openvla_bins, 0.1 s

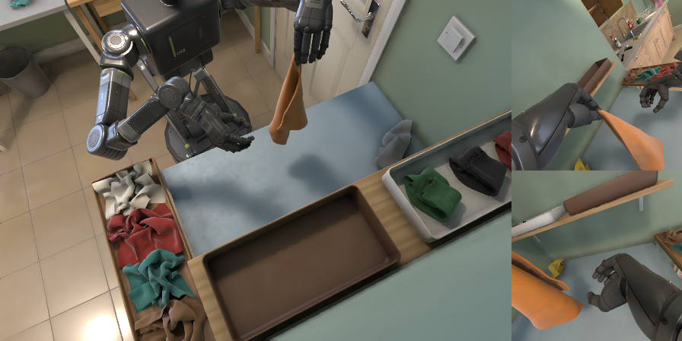R -23 -108 893, 82 6 57, 21 89 -40, 29, tips 15 26 124, 21 69 125, 4 70 125, -12 68 122, -28 70 110. L 101 -261 729, -5 68 73, 22 -71 67, 0, tips 14 -47 124, 17 -59 127, 4 -49 125, -12 -47 121, -28 -49 109. Base. Camera 1043, -3 -40 -92

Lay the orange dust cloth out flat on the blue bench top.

136 126 126 128 129 128 71 128 133 127 128 126 128 128 127 128 128 128 128 128 127 128 128 128 128 128 128 128 0 128 128 128 128 128 128 128 128 128 128 128 128 128 128 128 128 128 128
